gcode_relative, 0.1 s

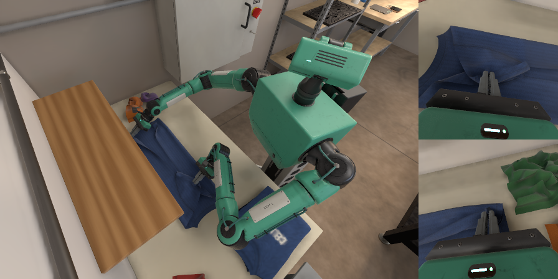R 700 -470 812, 78 22 -58, 27 -96 0, 5. L 455 -43 826, 69 19 -70, 27 -96 0, 3. Base. Camera 598 348 1776, -27 -52 -81, -92 39 5

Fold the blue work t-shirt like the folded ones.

T1 G91 G1 X-0.2 Y-0.3 Z0.2 A0.2 B-0.2 C0.0 S14.2
T2 G91 G1 X-0.4 Y0.1 Z0.1 A0.0 B0.0 C0.0 S14.1
